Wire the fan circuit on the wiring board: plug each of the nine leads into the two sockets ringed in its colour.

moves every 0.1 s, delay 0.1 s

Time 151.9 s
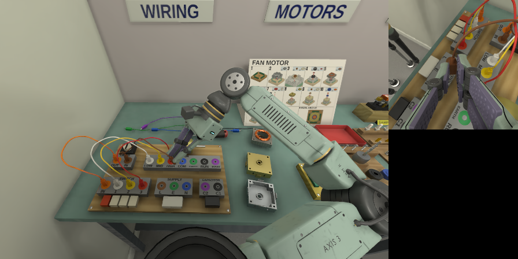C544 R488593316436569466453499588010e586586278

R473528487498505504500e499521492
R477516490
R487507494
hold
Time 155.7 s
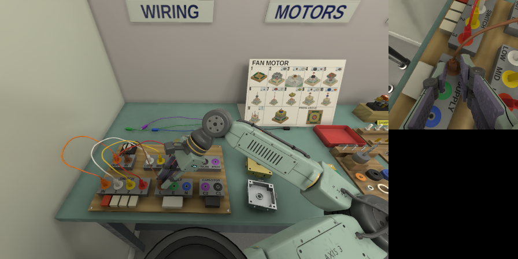C544 R478612310439576476462499593019e587589275

R507490503
R515479506500500499500
R524466511502501495500e502471497
R531459517503503490500e502457497
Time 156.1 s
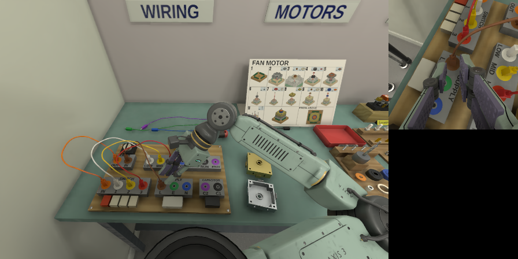C544 R482606312440576476462500593019e587588274

R537465528505505485500
R540477538506507482500
R541489544506507480500
R542495546506507479500
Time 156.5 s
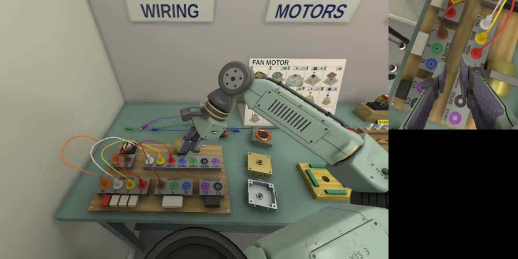C544 R498592324456589487470500595019e587569274

R543498548506507478500e488462511
R543499549506508477500
R543499549505508477500
R543500549504508477500
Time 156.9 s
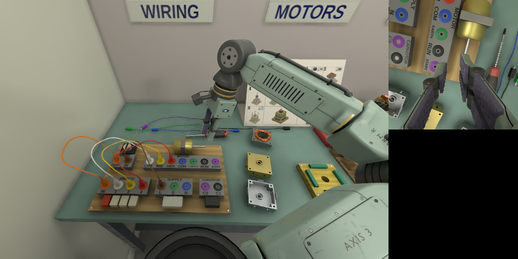C543 R515591344485599497480500598019e582555278

R543501549504507478500
R542504548504507478500e478478523
R540514546503507477500
R537524543503507477500
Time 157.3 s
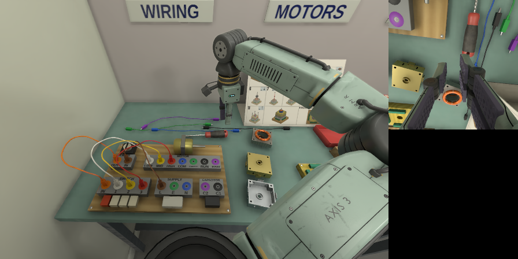C543 R533592364515599501491500600019e574545288

R530533535502506479500
R523538528502506482500
R515534518501504488500e489509520
R510526512501502492500
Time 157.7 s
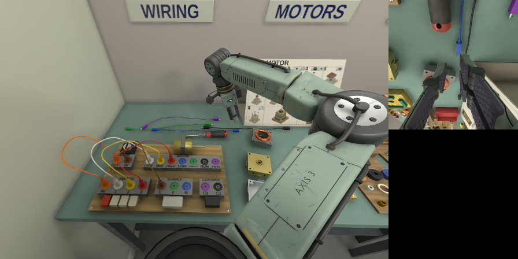C544 R544606378541591500500500600019e566546299

R505514506
hold
R500501500
hold
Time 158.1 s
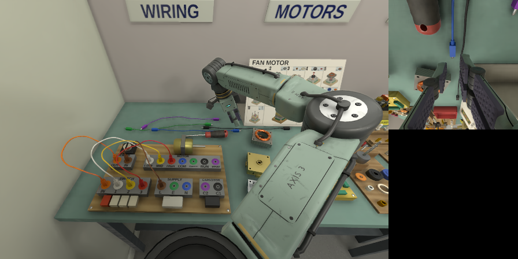C544 R546610380545589500501500600019e564548303

R500502500
R501507500
R501513500
R501517500
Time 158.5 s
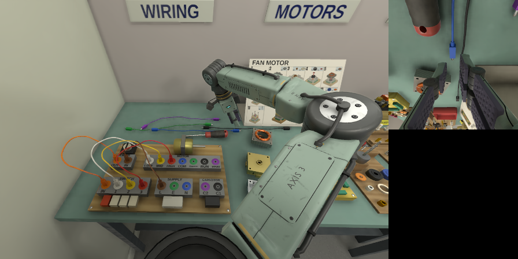C543 R546612380545589500501500600019e565548303

R501517500
R501515500
R500513500
R500509500
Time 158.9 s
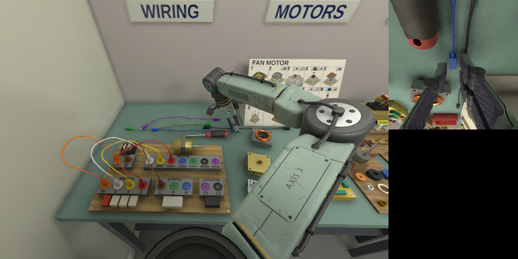C544 R547619380545589500501500600019e566552304

R500506500e500500500
R500505500
hold
R500504500499500500481
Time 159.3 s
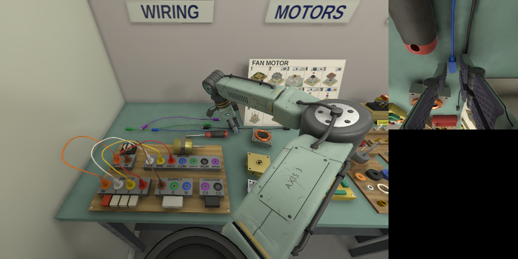C543 R547620380546589500501499600019e566553304

hold
hold
hold
R500504498
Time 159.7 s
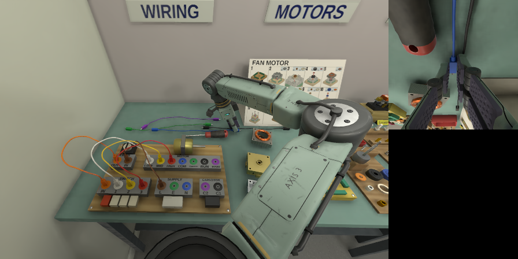C543 R547620380546589501501499600011e566553304

hold
hold
hold
R498491499499500502500
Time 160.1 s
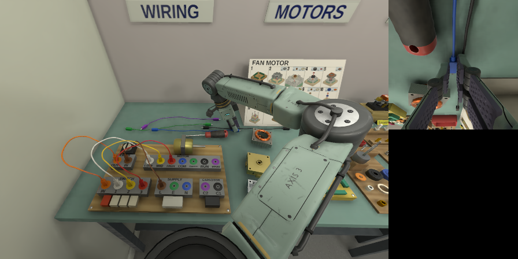C543 R547620380546589501501499600010e566553304

R496476499499500504500
R495456499500500511500e502484489
R493442499500500519500e505483484
R493436500500500525500e507489484
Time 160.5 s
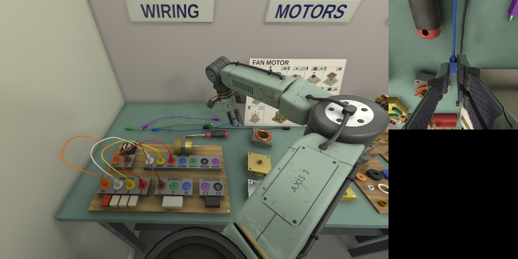C544 R545608380535594500501499600010e566549301

R493437500500500528500e506495489
R493437500500501529500e503497494
R492435500500501529500e499497500
R488436502500501528500e493496506
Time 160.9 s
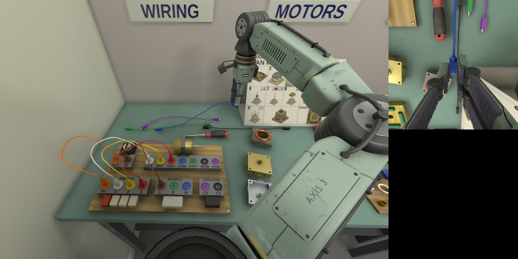C544 R542581380496600501502499600010e569546296

R481440505501501526500e488495512
R467451511501501524500e483497518
R453462516501502523500e482502522
R443477521501502521500e483507523
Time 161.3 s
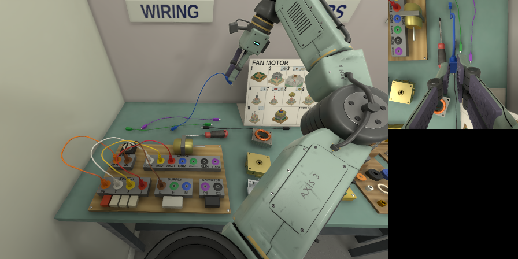C543 R531557383461592502504499600010e564544301

R440489524501503519500e486512521
R438494526501503518500e485513521
R439494525501503516500e484512520
R438494524501504513500e483511518
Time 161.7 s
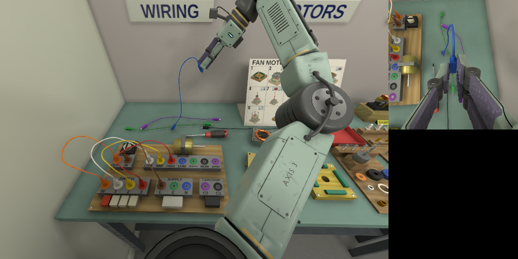C544 R507552392438579505507500600010e557547310

R437494525502504512500e480507519
R439495524502504510500
R438494524501505509500
R438494525501506507500
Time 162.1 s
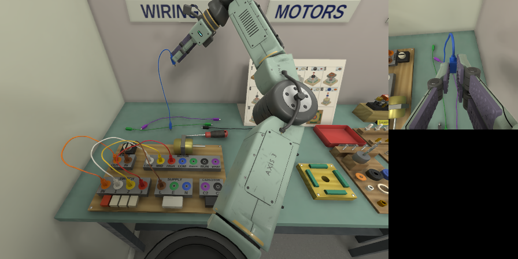C544 R481550402427568509513500599010e548550318

R440496524502505505500
R442507521501504503500e469501515
R448521516e476507512
R470540504501499501500e501520507
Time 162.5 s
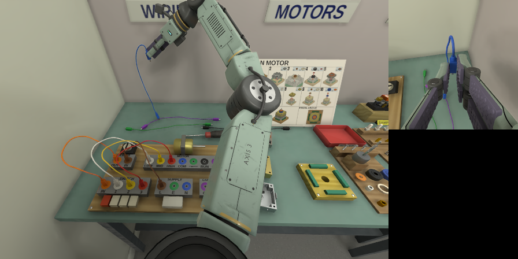C544 R456550411424563514518500598010e534551326

R493554491501496500500
R515553476500494500500
R526545463500493500500
R533530455500492500500e550524475
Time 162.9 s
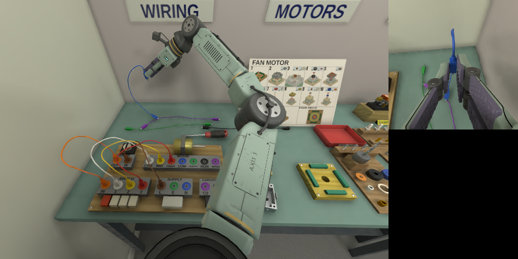C544 R455570405423563510513499599010e541562326

R537522450499492500500e547519471
R538517448499491499500e542517469
R537516449499491499500e538519467
R538515449499492499500e535518466
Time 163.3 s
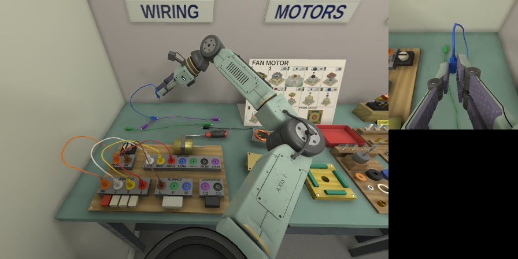C544 R470579385422563502502499600010e561572314

R538514449499492500500e533519463
R538515447499491500500e531520462
R538515447499491499500e526520461
R538515449499491499500e523518460
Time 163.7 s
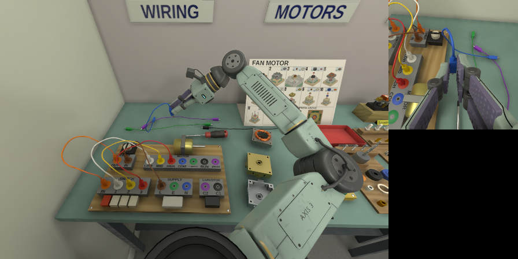C543 R486585363422562494491499600010e576580298

R537515449499491499500
R535520448499492500500
R527525450499492500500
R506532463499493499500
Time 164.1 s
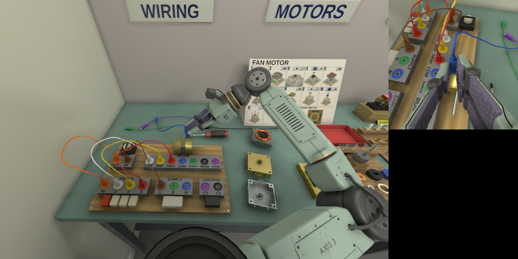C544 R500592342423562486481499598010e585589280

R485534479499495499500e500518490
R476527489
R478516493
R487507496
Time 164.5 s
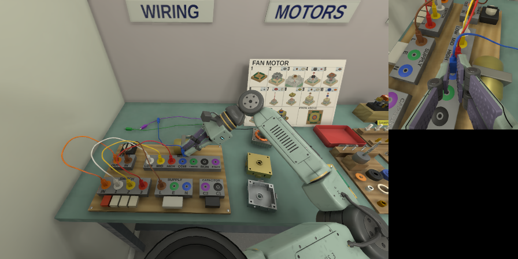C544 R495604333424563481475500597010e586598273

hold
R500499500
hold
R500500500
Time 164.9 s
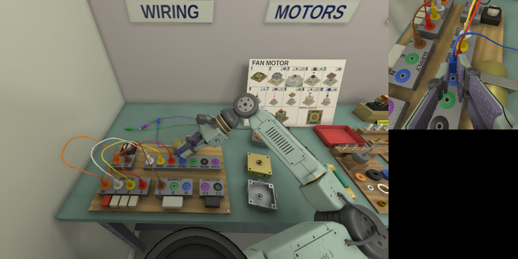C544 R492605333425563481476500597010e585599274

hold
hold
R501505501
R502511501
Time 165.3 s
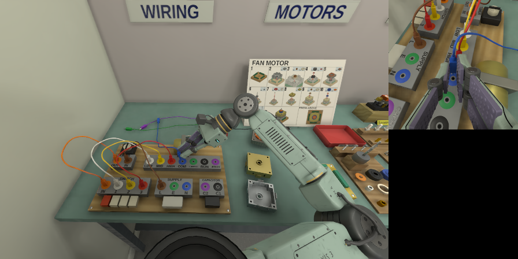C544 R492605333425563481475500597010e585599274

R502511501
R502508501
R501506500
R500504500
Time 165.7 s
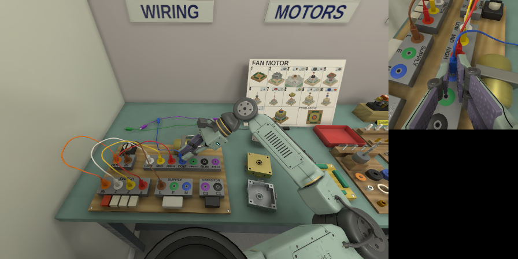C544 R493610333424563481476500597010e585601273

hold
R500502500
hold
hold
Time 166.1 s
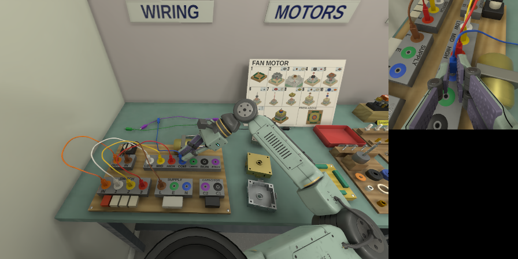C543 R493610333424562481476500597010e585602273

R502501501501500495500
R503501501502500490500
R504502501503500487500
R503502501503500487500
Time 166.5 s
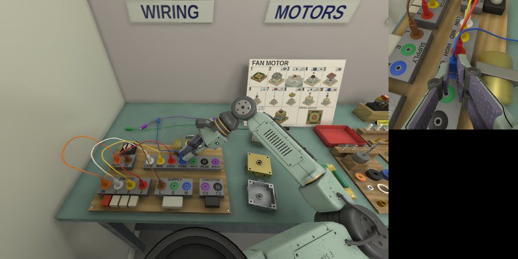C543 R494610333429569482476500597010e586599274

R502504501
R501507500501500496500
R501509500
R500510500
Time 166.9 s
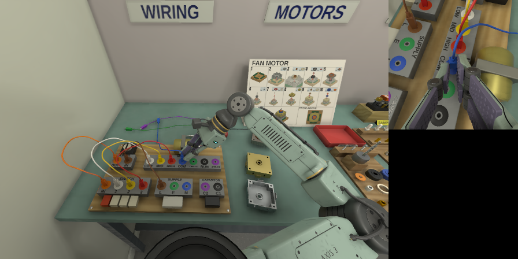C543 R495611333436575484476500597010e586593275

hold
hold
R500503501
R500499501
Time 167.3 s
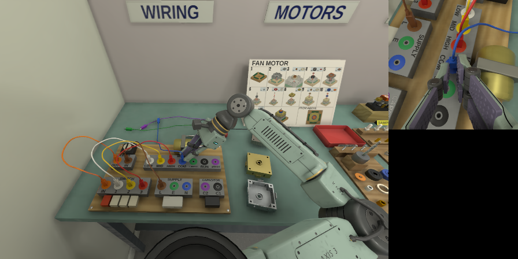C543 R495611334435575484476499597010e586594275

R500498500
hold
hold
hold
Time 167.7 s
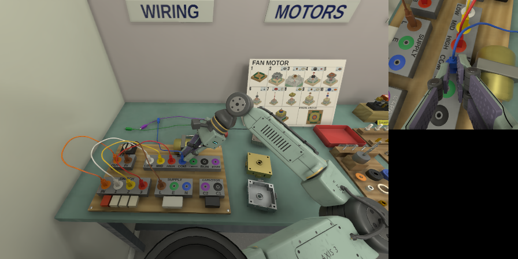C544 R495611333437576484476500597010e586593275

R500498501
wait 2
R500499500
R500500500500500501510
R500501500500500501509
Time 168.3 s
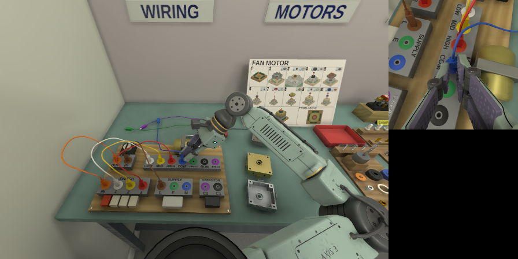C544 R495611333437576484475500597010e586593275

hold
hold
R502498501
R507490502e502493498
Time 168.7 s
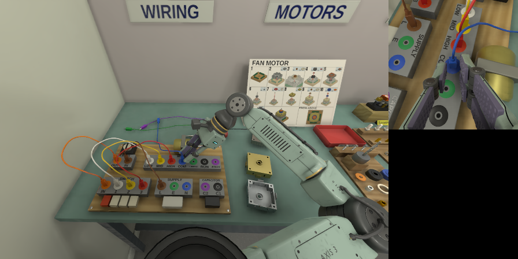C544 R495611333436575484475500597019e586593275

R515479504501500499500e502484499
R523466509502502493500e502467501
R527459516503504486500e500450507
R523465530504506478500e492439520
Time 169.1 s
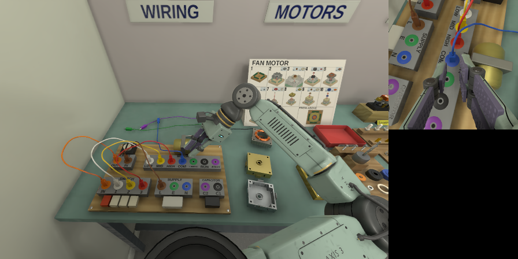C544 R500603335439578486476499597019e587587275

R516477544505507474500e482436531
R512488554505508471500e472439539
R510495556504508471500e465446541
R510500558503508470500
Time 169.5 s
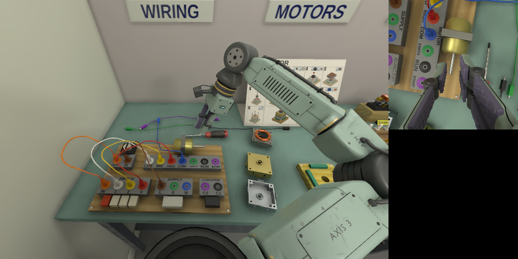C544 R508592352468595495486500599019e580561286

R510505557503509470500
R509515555503509470500
R508524551502508470500e449486544
R506532541501507473500e452496540
